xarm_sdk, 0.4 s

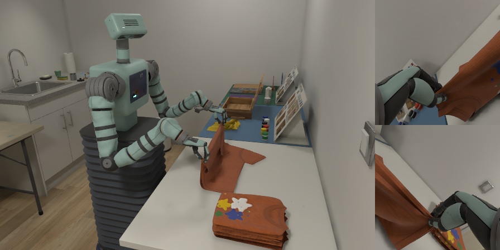R 466 -220 141, 32 0 -95, 95 -1 32, 0, tips 13 29 105, 18 41 105, 2 41 105. L 471 218 140, 32 0 -95, -95 1 -32, 0, tips 13 -28 105, 18 -41 105, 4 -38 106. Base. Camera 707 -1239 690, -27 90 -35, 96 28 -3
right.set_servo_cartesian([466.5, -220.0, 141.2, 161.2, 0.1, 89.4])
right.set_gripper_position(0)
right.move_thumb(13.1, 29.1, 104.7)
right.move_index(17.9, 41.4, 105.2)
right.move_middle(1.6, 41.0, 104.7)
left.set_servo_cartesian([470.6, 218.1, 140.1, -161.2, 0.2, -90.2])
left.set_gripper_position(0)
left.move_thumb(12.7, -27.8, 104.6)
left.move_index(17.8, -40.8, 105.1)
left.move_middle(3.6, -38.2, 105.6)
base.move(0.0, 0.0, 0.0)

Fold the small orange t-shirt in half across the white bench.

right.set_servo_cartesian([435.6, -220.0, 112.7, 162.4, 0.0, 89.6])
right.move_thumb(16.9, 60.3, 89.3)
right.move_index(14.9, 20.7, 94.0)
right.move_middle(4.4, 32.3, 99.6)
left.set_servo_cartesian([439.5, 218.0, 113.0, -162.8, 0.2, -90.2])
left.set_gripper_position(3)
left.move_thumb(16.5, -58.0, 89.9)
left.move_index(15.2, -21.0, 94.1)
left.move_middle(5.2, -28.4, 98.7)
